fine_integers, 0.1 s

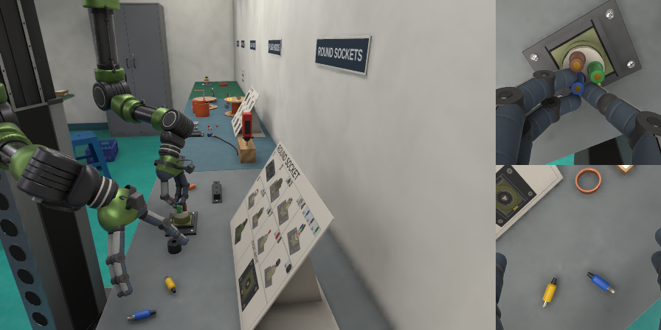R 491 -308 147, 55 -12 -83, -30 -95 -6, 126, tips 0 -75 146, 12 74 147, -12 74 147. L 363 34 76, 11 1 -99, -23 -97 -4, 1, tips 0 11 145, 12 -10 147, -12 -4 145. Base. Camera 777 -728 531, -23 90 -37, 97 24 0
49054,-30776,14697,29365,-4805,9179,12610,0,-7485,14559,1151,7365,14673,-1152,7364,14674,36286,3438,7562,-30917,3697,-1727,140,0,1139,14516,1151,-1020,14685,-1152,-402,14467,0,0,0

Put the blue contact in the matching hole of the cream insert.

49060,-30788,14687,29373,-4811,9186,12610,0,-7483,14560,1151,7360,14675,-1152,7360,14675,36309,3475,7527,-30938,3427,-1705,0,0,1139,14466,1152,-973,14636,-1151,-451,14515,-6,-14,1
